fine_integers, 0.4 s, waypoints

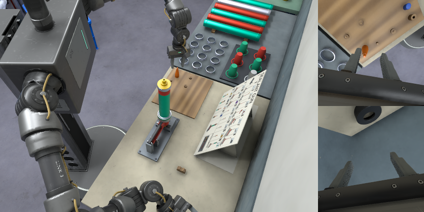R 566 -530 118, 74 -51 -43, 62 77 16, 85. L 510 275 125, -3 -6 -100, -97 -23 4, 44. Base. Camera 472 -694 1109, -4 58 -82, 100 4 -2
56566,-53037,11840,7727,18763,-2737,8493,50975,27478,12518,24144,-19065,246,4436,0,0,0

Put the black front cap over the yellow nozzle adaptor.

57254,-53177,11402,11544,18296,-2063,8493,51172,30003,10516,25456,-18235,77,4436,7,-1,4
